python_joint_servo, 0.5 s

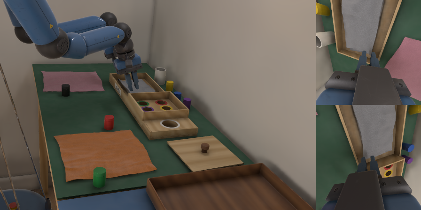R joints -37 26 69 -10 -81 -55, 556 91 63, 29 1 -96, 96 3 29, 15. L joints 10 9 94 2 -86 -98, 550 291 65, 29 1 -96, -95 -3 -30, 15. Torso joints 699. Base. Camera 163 -1177 563, 34 85 -39, 94 -33 11
right.servo_j([-0.638, 0.455, 1.207, -0.168, -1.421, -0.957])
right.gripper.move(0.015)
left.servo_j([0.178, 0.157, 1.641, 0.040, -1.501, -1.712])
left.gripper.move(0.015)
torso.move(0.699)
base.move(0.000, 0.000, 0.000)

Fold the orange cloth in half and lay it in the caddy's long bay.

right.servo_j([-0.637, 0.456, 1.236, -0.161, -1.462, -0.964])
left.servo_j([0.177, 0.164, 1.665, 0.039, -1.545, -1.709])
